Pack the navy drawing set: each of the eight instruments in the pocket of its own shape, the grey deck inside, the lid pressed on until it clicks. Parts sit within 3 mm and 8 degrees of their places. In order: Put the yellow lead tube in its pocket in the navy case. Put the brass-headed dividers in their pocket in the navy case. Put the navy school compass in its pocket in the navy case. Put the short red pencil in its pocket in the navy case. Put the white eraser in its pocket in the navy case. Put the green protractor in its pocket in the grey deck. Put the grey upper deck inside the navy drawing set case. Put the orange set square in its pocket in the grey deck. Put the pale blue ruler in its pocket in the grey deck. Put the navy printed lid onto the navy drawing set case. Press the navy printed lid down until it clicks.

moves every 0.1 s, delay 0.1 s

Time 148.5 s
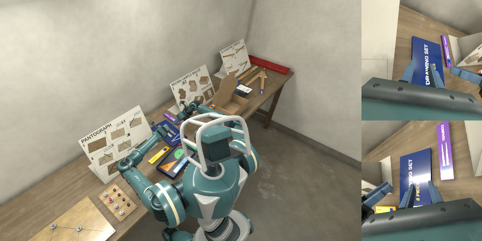C541 R492763538439579506557538573034e587726494 L466760519488566574582465545034e434724414

R500516501 L501517501
R499519500501500501500 L502520501
R499517500 L501518501
R499514499 L501516501
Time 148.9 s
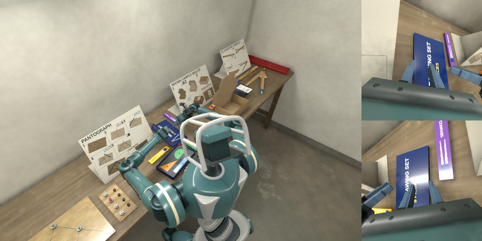C541 R492767538439579507557537573034e587729494 L466764519488566574582465545034e435727414

R499512499 L502513501
R498507498 L503508502
R497502497 L503502503
R496500496 L504500503
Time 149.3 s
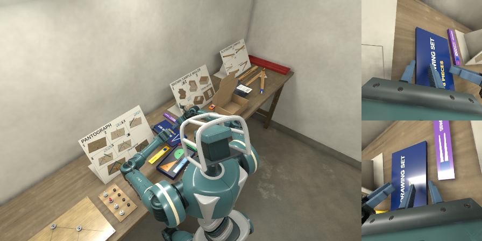C541 R491773538439579507557537573034e587731493 L467771520488566574582465545034e437730414

R496500497 L504500504
R497500498
hold
hold
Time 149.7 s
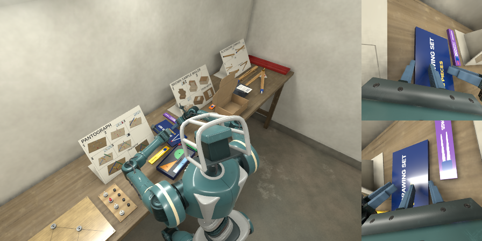C541 R490773537439579508557537573035e587731493 L468771521487567573582465546035e438730415

R497491497 L503491502
R497482497 L503482501
R497473496 L504473500e496485502
R499470495 L505470499
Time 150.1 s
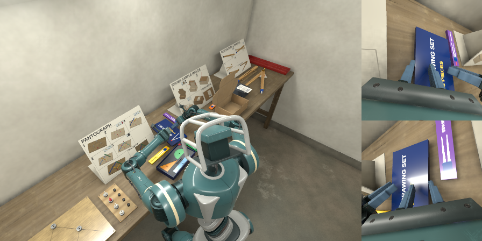C541 R490769537439579508557537573035e587729494 L468768521487567573582466546035e438728415

R501465493 L507465497
R503461489 L509461493
R506459484 L512459488
R509464479 L515463484
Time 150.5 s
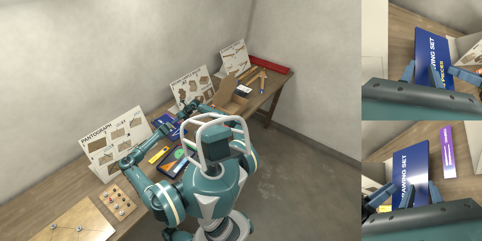C541 R492755535439579508558536573035e589724495 L469754519487567573582466546035e435721416

R512478475 L518478479
R514494474 L519493477
R511503478 L516502482
R507504484 L512504488e498501498
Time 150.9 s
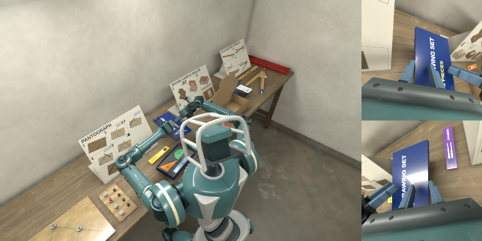C541 R497746526439579509558536573035e597721494 L475744510487567574582465546035e433717414

R502503490 L508503494
hold
hold
hold
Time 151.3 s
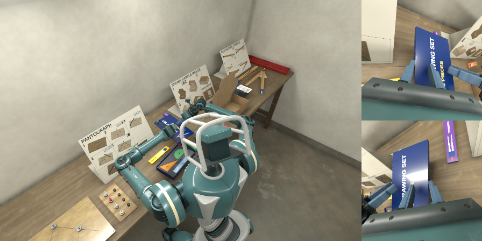C541 R500747522439579509558536573035e601721493 L477746506487567573582465546035e432718413

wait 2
B499500498
B497501496
R498499497 B495502495
L503498500 B494503493
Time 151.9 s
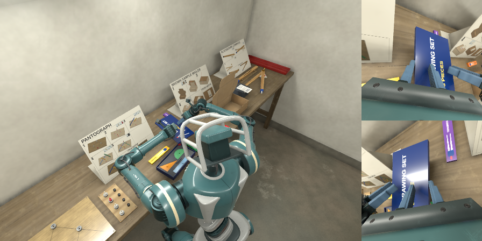C541 R501748522439579509558537573035e602721492 L479746506487567573582466546035e432718413

B494503491
B493504490
B492504489
B491505488
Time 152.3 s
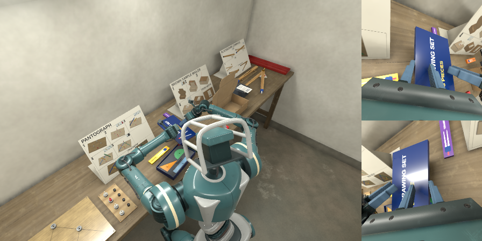C541 R505748520440579510560537571035e605721487 L482746504489567574583465543035e434718413

B491505488
B491505488
B491504488
B491504488
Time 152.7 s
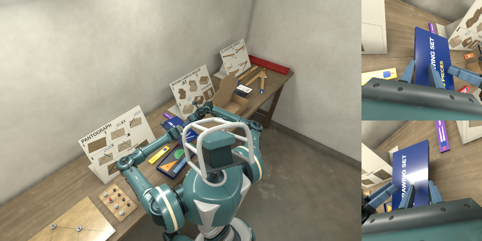C541 R511747516440579512562537569035e609721480 L488746502492567574585465540035e435718412

B491504488
B492504489
B494503491
B495503493
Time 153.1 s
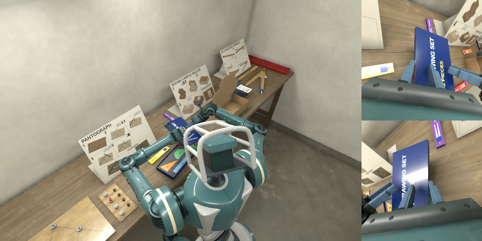C541 R516747513440579515565537567035e614721473 L492746499495567574586465537035e437718412

B496502494
B497502496
hold
B499500499
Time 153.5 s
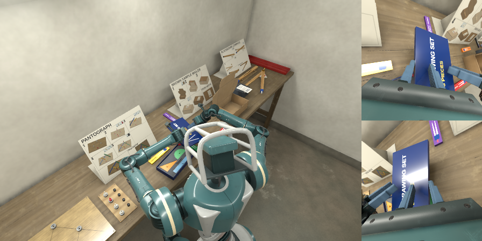C541 R519747512441579515566537566035e615721470 L494746498496567574587465536035e438718411

B498500498
B497501496
B496502495
B495503493
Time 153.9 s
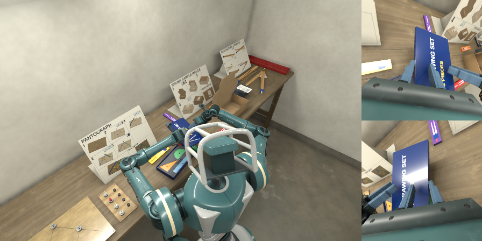C541 R520747511441579516566537565035e616721469 L496746498496567574587465535035e438718411

B493504491
B492504490
B492504489
B492504488
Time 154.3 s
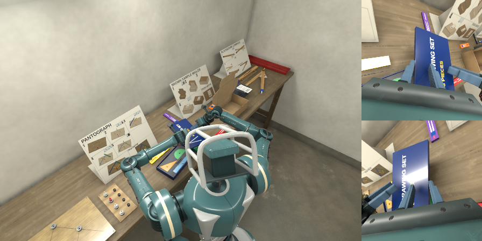C541 R524747508441579517568537564035e619721464 L499746495498567574588465533035e440718411

B491504488
B490505488
B491505487
B491505488
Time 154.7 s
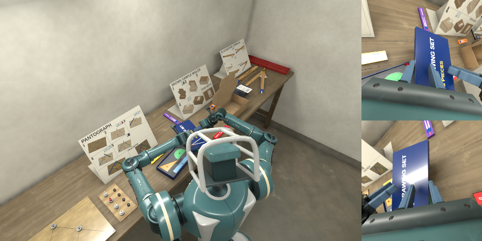C541 R529747504442579520570537561035e622721456 L504746492501567574589465530035e441718410

B492504489
B493503490
B494503491
B494503493
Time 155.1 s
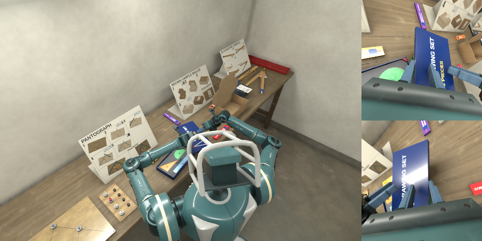C541 R534747500443579522572537559035e626721450 L508746490504567574590465527035e443718409

B495502494
B497501496
hold
B500501499
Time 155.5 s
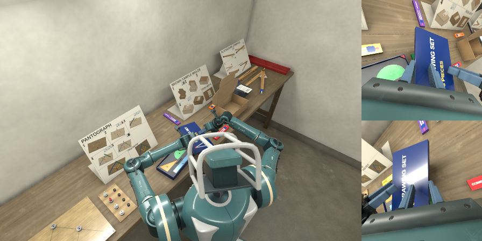C541 R536747499443579522573537557035e627721446 L511746488505567574590465525035e444718409

B499501498
B497501496
B495502494
B494503492
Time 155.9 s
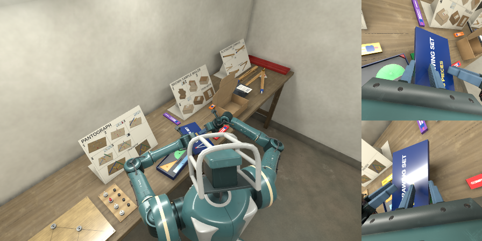C541 R537747498443579523574537557035e628721445 L512746488505567574591465525035e444718409

B493504491
B492504490
B492504489
B491504488
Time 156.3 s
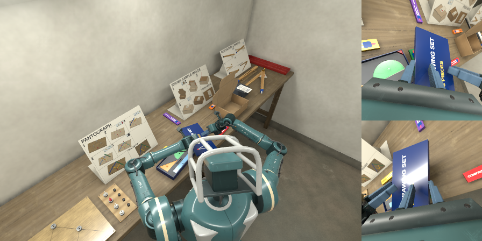C541 R541747494444579524575537555035e630721439 L515746485507567574591465522035e445718408

B491504488
B491505487
B491505488
B491505488
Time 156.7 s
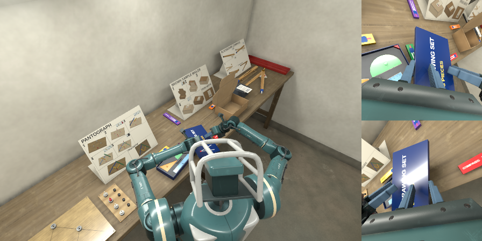C541 R545747490445579526577537552035e633721431 L519746482510567574592465519035e447718407

B492504489
B493503490
B494503492
B495503493
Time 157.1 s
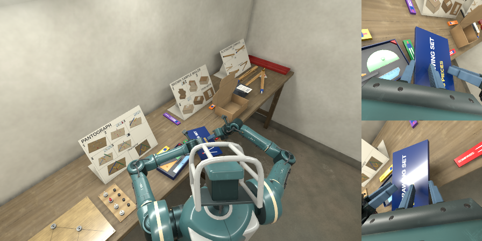C541 R550747486446579528579537549035e635721424 L523746478513567573593465516035e449718406

B496502495
B497501497
hold
B499500498
